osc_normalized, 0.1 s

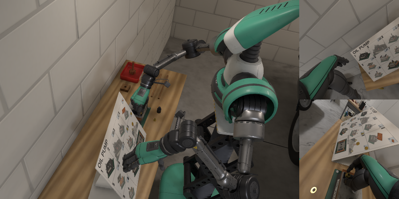R 421 -36 87, 0 -1 -100, 38 93 -1, 9, tips 14 30 124, 16 64 125, 7 45 62, -10 43 56, -22 42 51. L 373 465 342, 0 0 -100, -100 0 0, 96, tips 15 12 123, 21 -106 124, 4 -106 125, -13 -107 122, -28 -104 102. Base. Camera 390 1023 1132, 0 -74 -67, -99 -9 11

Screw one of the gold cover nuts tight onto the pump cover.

[0.001, -0.001, 0.003, 0.003, -0.002, 0.298, 0.83, 0.005, 0.011, 0.000, -0.006, -0.004, 0.000, -0.003, -0.006, 0.038, 0.000, -0.010, 0.031, 0.001, -0.010, 0.032, 0.000, 0.000, 0.000, 0.000, 0.000, 0.000, -1.00, 0.000, 0.000, 0.000, 0.000, 0.000, 0.000, 0.000, 0.000, 0.000, 0.000, 0.000, 0.000, 0.000, 0.000, 0.000, 0.000, 0.000, 0.000]
